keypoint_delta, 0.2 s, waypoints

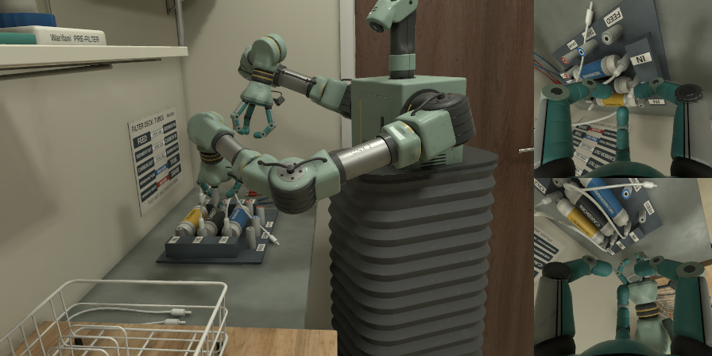R -68 220 1243, -31 95 -9, 23 -1 -97, 33, tips 0 -24 133, 21 12 133, -21 12 132. L -147 378 1155, 2 90 43, -5 43 -90, 32, tips 0 24 133, 21 -13 132, -21 -13 133. Base. Camera 552, -2 27 96, 100 6 0

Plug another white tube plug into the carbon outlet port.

R496501500501501501501501501t500499500i500500500m500500500 L497502500500499501500499501t500500500i500500500m500500500 B485506500
